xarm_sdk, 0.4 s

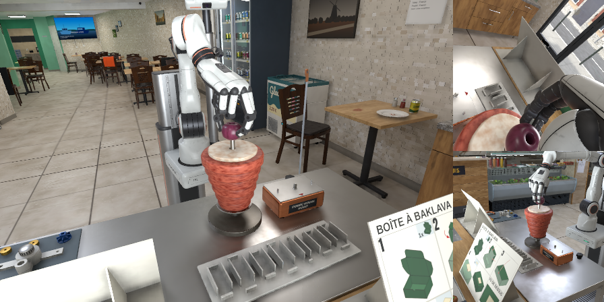R 536 -48 321, 4 -5 -100, 92 40 2, 54, tips 22 27 177, 33 102 178, 8 101 177, -14 61 80, -31 59 72. Camera 1181 -394 571, -82 41 -40, 46 88 -4
arm.set_servo_cartesian([535.5, -47.6, 321.4, 179.1, 3.6, 113.7])
arm.set_gripper_position(334)
arm.move_thumb(22.3, 26.9, 176.7)
arm.move_index(33.5, 102.1, 178.2)
arm.move_middle(8.5, 101.4, 177.4)
arm.move_ring(-14.4, 61.0, 79.5)
arm.move_little(-31.2, 59.3, 72.2)

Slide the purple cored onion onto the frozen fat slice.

arm.set_servo_cartesian([534.9, -47.2, 296.8, 179.1, 3.6, 113.7])
arm.set_gripper_position(242)
arm.move_thumb(23.6, 43.8, 173.7)
arm.move_index(32.7, 93.6, 176.9)
arm.move_middle(9.1, 93.3, 175.6)
arm.move_ring(-14.9, 60.9, 78.9)
arm.move_little(-30.6, 59.2, 72.1)
